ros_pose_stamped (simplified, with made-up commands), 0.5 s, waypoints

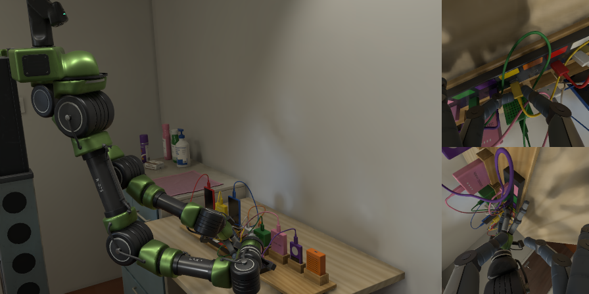R 462 -376 117, 29 86 -42, -64 -15 -75, 65, tips 0 -21 145, 12 102 130, -12 21 147. L 544 -219 58, 61 14 -78, 26 89 37, 55, tips 0 17 147, 12 -103 128, -12 -7 142. Base. Camera -201 -1519 748, 46 86 -23, 88 -48 -5
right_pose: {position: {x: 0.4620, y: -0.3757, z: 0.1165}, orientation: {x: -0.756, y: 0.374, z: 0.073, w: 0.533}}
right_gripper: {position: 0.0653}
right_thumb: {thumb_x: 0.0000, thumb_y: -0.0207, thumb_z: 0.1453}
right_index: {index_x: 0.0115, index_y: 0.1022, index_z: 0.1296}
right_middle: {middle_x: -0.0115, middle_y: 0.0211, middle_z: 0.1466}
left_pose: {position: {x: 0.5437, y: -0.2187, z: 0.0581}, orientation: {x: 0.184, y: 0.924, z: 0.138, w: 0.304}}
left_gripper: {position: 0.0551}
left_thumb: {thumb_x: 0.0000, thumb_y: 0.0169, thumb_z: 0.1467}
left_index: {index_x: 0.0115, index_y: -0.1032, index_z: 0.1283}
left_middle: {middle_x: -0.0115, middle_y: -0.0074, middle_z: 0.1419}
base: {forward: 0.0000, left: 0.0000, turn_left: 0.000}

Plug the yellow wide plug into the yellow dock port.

right_pose: {position: {x: 0.4623, y: -0.3759, z: 0.1162}, orientation: {x: -0.755, y: 0.374, z: 0.074, w: 0.533}}
right_gripper: {position: 0.0657}
right_thumb: {thumb_x: 0.0000, thumb_y: -0.0211, thumb_z: 0.1459}
right_index: {index_x: 0.0115, index_y: 0.1036, index_z: 0.1279}
left_pose: {position: {x: 0.5417, y: -0.2183, z: 0.0469}, orientation: {x: 0.186, y: 0.925, z: 0.138, w: 0.300}}
left_gripper: {position: 0.0401}
left_thumb: {thumb_x: 0.0000, thumb_y: -0.0058, thumb_z: 0.1370}
left_index: {index_x: 0.0115, index_y: -0.1034, index_z: 0.1282}
left_middle: {middle_x: -0.0115, middle_y: 0.0124, middle_z: 0.1311}
